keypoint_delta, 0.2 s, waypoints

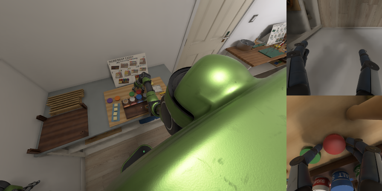R -49 843 638, 0 100 0, 100 0 -3, 61, tips 0 -40 145, 12 38 146, -12 38 146. L -639 787 -179, -14 99 2, 25 6 -97, 126, tips 0 75 145, 12 -74 147, -12 -74 147. Base. Head -45 55. Camera 871, 0 82 57, 100 0 0

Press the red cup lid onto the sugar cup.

R500502500521500498480500500t500506500i500493500m500493500 L500500500
